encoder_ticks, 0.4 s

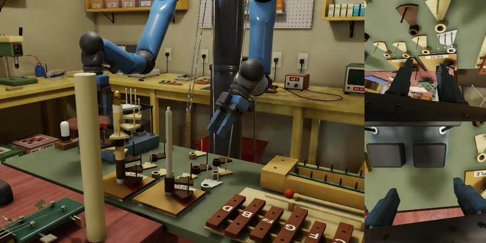R joints -3 32 81 0 -113 3, 610 -188 185, 0 0 -100, 0 100 0, 94. L joints 13 -3 115 24 -84 -40, 513 220 147, 51 -31 -80, 51 86 0, 43. Torso joints 743. Camera 1472 629 461, -84 -47 -26, -49 87 0
2014,2412,2968,2048,764,2082,94,2193,2015,3352,2326,1091,1592,43,743

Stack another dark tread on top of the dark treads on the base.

2014,2412,2967,2048,765,2082,94,2266,1889,3386,2394,1094,1404,43,743
